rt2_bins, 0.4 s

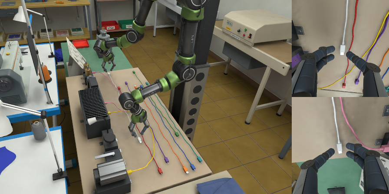R 321 -543 856, 3 -8 -100, 100 0 3, 27, tips 0 -23 146, 12 22 147, -12 22 147. L 320 250 856, 5 9 -99, -100 2 -5, 28, tips 0 23 146, 12 -22 147, -12 -22 147. Base. Camera 630 1125 1768, -30 -76 -58, -94 34 4

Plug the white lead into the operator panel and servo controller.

0 127 128 128 127 128 126 199 128 128 128 128 128 128 128 128 128 128 128 127 128 130 128 199 128 128 128 128 128 128 128 128 128 128 128 128
